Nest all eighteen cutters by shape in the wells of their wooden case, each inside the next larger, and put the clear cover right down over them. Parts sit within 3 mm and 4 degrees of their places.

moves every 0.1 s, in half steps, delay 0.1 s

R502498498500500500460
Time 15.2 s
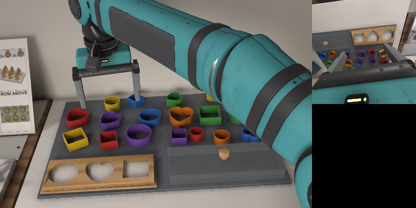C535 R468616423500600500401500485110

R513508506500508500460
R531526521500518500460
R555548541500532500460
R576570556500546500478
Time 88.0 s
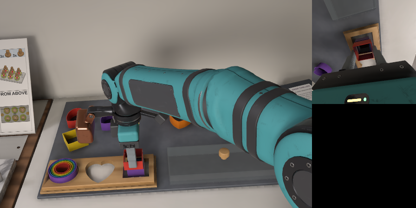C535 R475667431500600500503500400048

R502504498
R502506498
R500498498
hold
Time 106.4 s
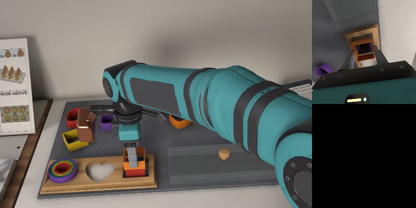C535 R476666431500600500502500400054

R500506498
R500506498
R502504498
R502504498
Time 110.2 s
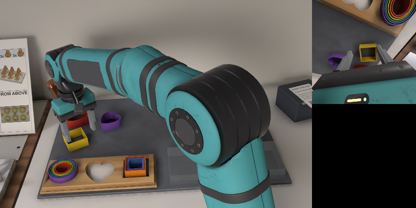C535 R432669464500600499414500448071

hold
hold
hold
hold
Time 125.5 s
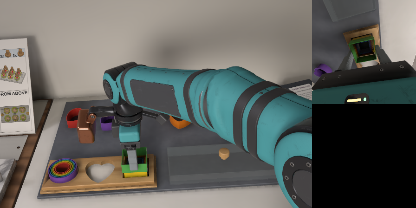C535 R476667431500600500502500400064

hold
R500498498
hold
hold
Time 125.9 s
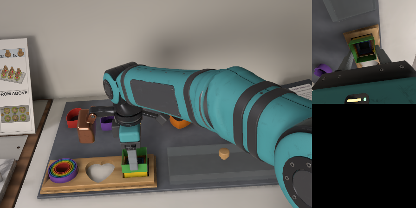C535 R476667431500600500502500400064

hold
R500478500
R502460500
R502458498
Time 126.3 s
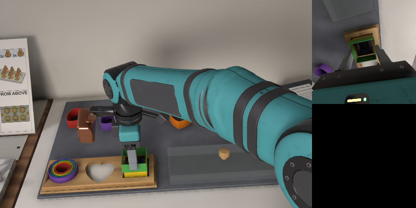C535 R476665431500600500502500400064

hold
R502486498
hold
hold
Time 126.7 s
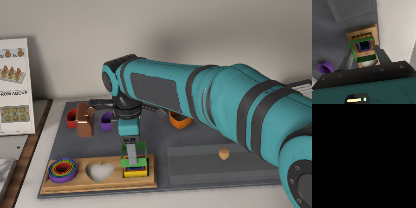C535 R476662431500600500502500400064

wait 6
R502500498
R502504498
R502510498
R502512498
R502514498
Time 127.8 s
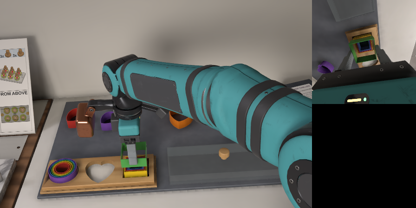C535 R476663431500600500502500400064

R502514498
R502514498
R502512500
R502510500
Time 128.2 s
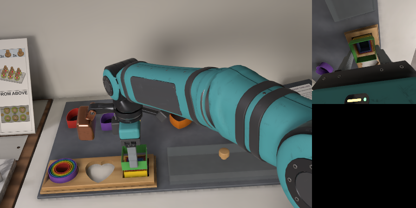C535 R476665431500600500502500400064

R502508500
R502508498
R502508498
R502508498
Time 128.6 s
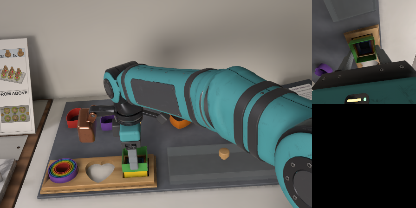C535 R476667431500600500502500400064

R502508498
R502510498
R502512498
R500514498
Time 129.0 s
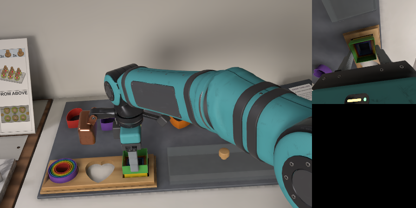C535 R477669431500600500502500400064

R500514498
R500514498
R502514498
R502514498
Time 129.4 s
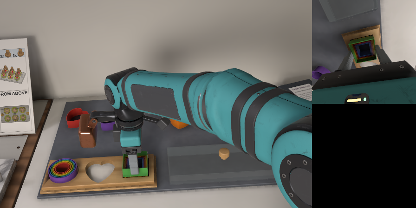C535 R476671431500600500502500400064

R502514498
R502510500
hold
hold
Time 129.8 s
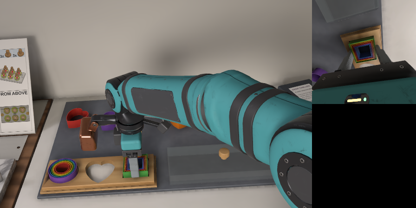C535 R476673431500600500502500400064

hold
R500498498
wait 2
R502498498500498500510
R502498498500498500508
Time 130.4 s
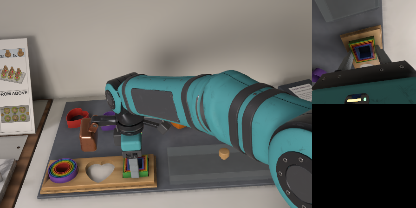C535 R476674431500600500503500400074

hold
hold
R502488498
R502468498
R510456510500498500500
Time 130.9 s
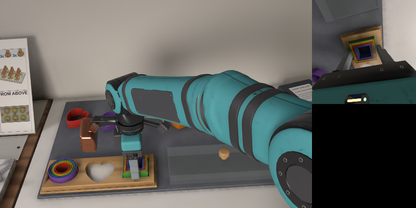C535 R476673431500600500503500400072

R529458537500490500500
R552470568500482500500
R574484597500472500500
R588492615500466500500
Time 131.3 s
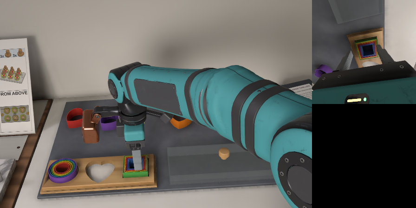C535 R481668437500600500509500400072

R595496625502464498500
R599498629502462498500
R600498629502462498500
R601498629501462498500
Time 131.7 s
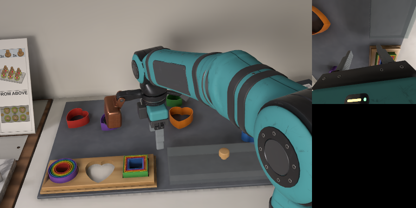C535 R495667456500600500528500404072

R600498628501462498500
R599498629501462498500
R599498630501462498500
R601498630501462498500
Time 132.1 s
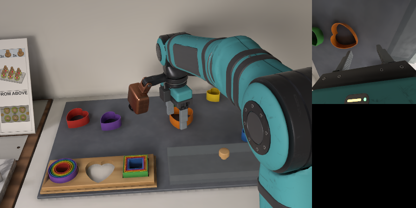C535 R510667476500600500547500412072

R599500631501462498500
R599500631503462499500
R597500630503462500500
R595502622500464500500
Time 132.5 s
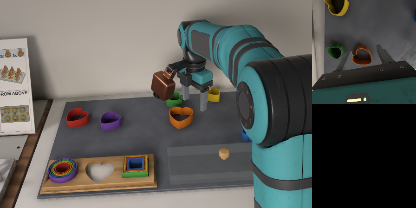C535 R525667496500600500564500423072

R586512612500466500500
R570518589501474499500
R544516555501482499500
hold
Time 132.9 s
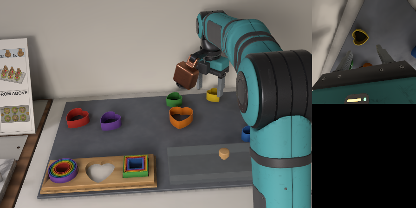C535 R538669513499600500576500435072

R506500508
hold
hold
hold
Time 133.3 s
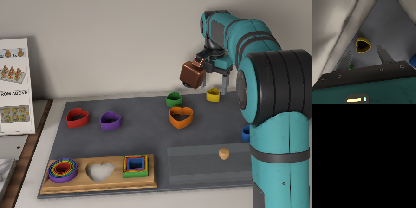C535 R539670515500600500578500437072

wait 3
R497496497
hold
hold
R499498498
hold
hold
R500502500500502500486
R500506500
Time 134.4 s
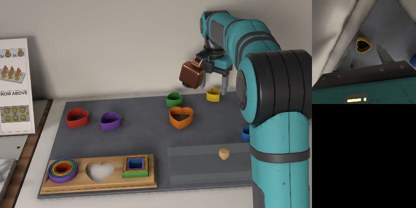C535 R539670515500600500578500437072

R502516499
R502524499
R502526499
R500524500
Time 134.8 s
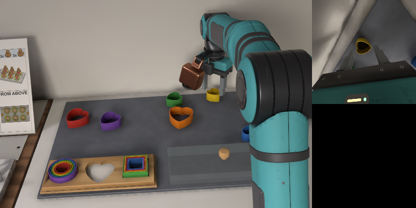C535 R539673515500600500577500436058

hold
hold
hold
hold
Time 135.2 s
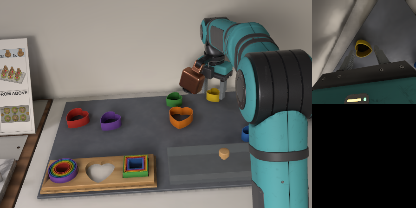C535 R539675515500600500577500436058

R500498497500500500479
hold
hold
R499498498
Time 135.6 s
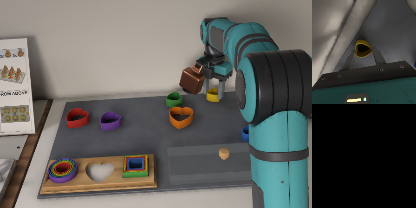C535 R539676515500600500577500436047

R499492498
R499460498
R496426495
R482416481500504500500
R464430462500508500500
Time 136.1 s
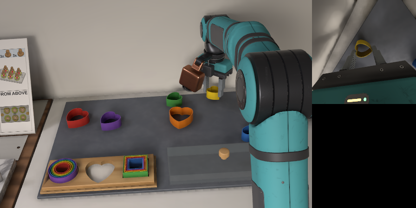C535 R539670515500600500577500436047

R431460432500514500500
R405480407500520500500
R385490388500524500500
R377494380500526500500
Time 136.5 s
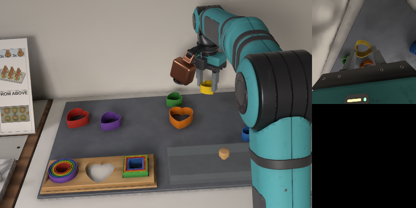C535 R529663505500600500572500431047

R374496377500526500500
R376498375500526500500
R375498375499526502500
R375498375500526503500
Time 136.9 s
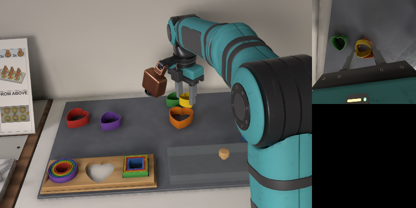C535 R510663487501600500561500421047

R376498376499526502500
R375498375499526502500
R376498376499526502500
R374498375499526502500
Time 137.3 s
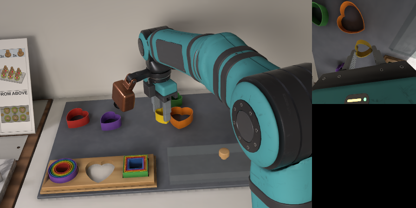C535 R490663468501600500550500413047

R375496375499526502500
R376498374499526502500
R375496375499526502500
R377500376499524502500
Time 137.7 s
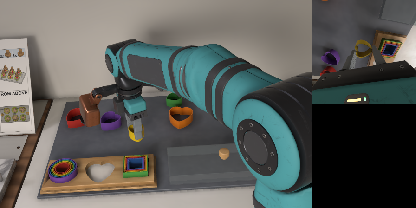C535 R471663449501600500537500407047

R387506388499524502500
R402514403499520502500
R433516433499514502500
R463510461
